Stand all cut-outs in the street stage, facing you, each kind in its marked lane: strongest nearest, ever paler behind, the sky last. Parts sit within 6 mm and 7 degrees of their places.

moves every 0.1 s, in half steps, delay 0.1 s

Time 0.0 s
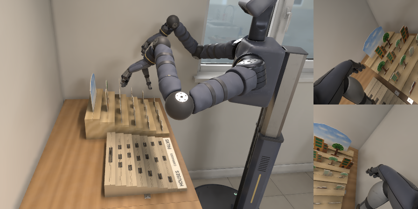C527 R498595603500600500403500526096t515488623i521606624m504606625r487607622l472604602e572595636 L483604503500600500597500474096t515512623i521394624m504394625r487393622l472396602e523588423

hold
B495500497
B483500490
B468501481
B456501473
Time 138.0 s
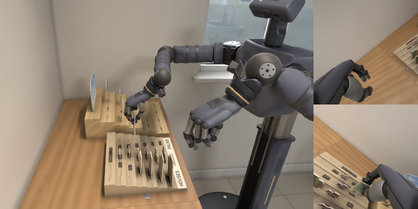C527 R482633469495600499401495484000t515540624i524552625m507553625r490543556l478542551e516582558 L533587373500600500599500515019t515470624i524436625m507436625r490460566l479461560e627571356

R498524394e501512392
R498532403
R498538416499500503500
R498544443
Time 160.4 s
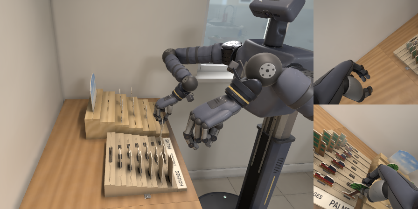C527 R513646496493600500401493487000t514539624i523552625m506552625r490543556l478541551e523590578 L533587373500600500599500515019t515470624i524436625m507436625r490460566l479461560e628571356

R500508500
R500508500
R500508500
R501506502
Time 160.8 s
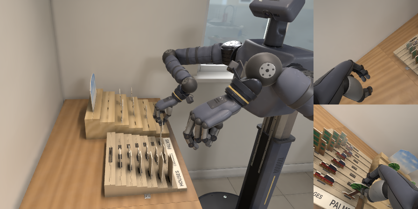C527 R513648496493600500401493487000t514539624i523552625m506552625r490543556l478541551e524591578 L533587373500600500599500515019t515470624i524436625m507436625r490460566l479461560e628571356

R501504502
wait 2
Rt501511496i499494498m500495498
R500504500t500503499i500499499m500499499
R500502500t500499500i500501500m500501500
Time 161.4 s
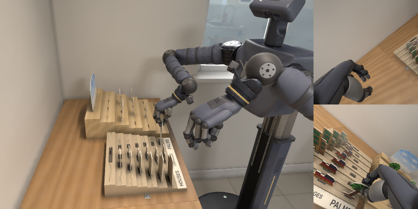C527 R513648496492600500401493487000t515539624i523552626m506552625r490543556l478541551e524592578 L533587373500600500599500515019t515470624i524436625m507436625r490460566l479461560e628571356

R500496500t500498500i500502500m500502500
R500478500t500497500i500503500m500503500
R498462501t500495500i500506500m500506500r500500501l500500501
R495450503t500492500i500510500m500509500r500498504l500499503e495468503
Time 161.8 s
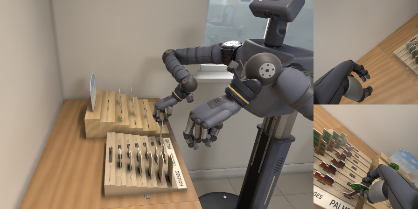C527 R513646496493600500401493487004t514536624i524555625m506556625r490543556l478541551e523591578 L533587373500600500599500515019t515470624i524436625m507436625r490460566l479461560e628571356

R488446506501500497500t500494500r500499503l501497504
R465442515r500498506l501498505
R442444527501498497500r500500504l500499503
R424450536498498496500t501500500r500500504l500500502
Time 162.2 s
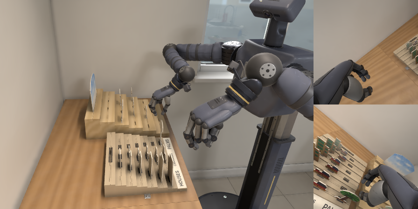C527 R508634498494600501401494487019t514529624i524564625m506564625r490541562l479539556e523584581 L533587372500600500599500515019t515470624i524436625m507436625r490460566l479461560e628571356

R416456542498498496500r500500502l500500502
R413462544r500500502
R412468542501500497500l501500502
R410474543501500497500r500499501e513480521
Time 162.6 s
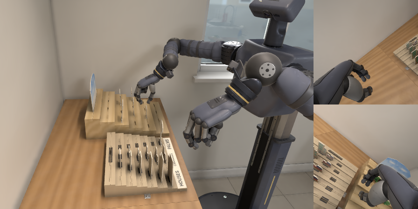C527 R492625506496600500401496485020t515529624i524564626m506564625r490541564l478539558e528578591 L533587373500600500599500515019t515470624i524436625m507436625r490460566l479461560e628571356

R407478542499498498500r500499501e509484513
R412486542499498498500l500500501e506494508
R418494541499500498500e501496502
R432506534499500498500
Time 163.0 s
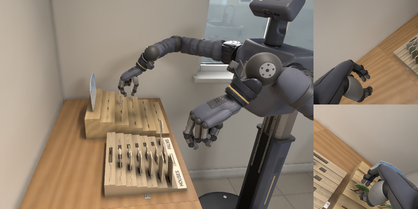C527 R470620516499600500401499484020t515529624i524564626m506564625r490540566l479539559e530575594 L533587373500600500599500515019t515470624i524436625m507436625r490460566l479461560e628571356

R449514523
R471524513
R489530505
R498520501
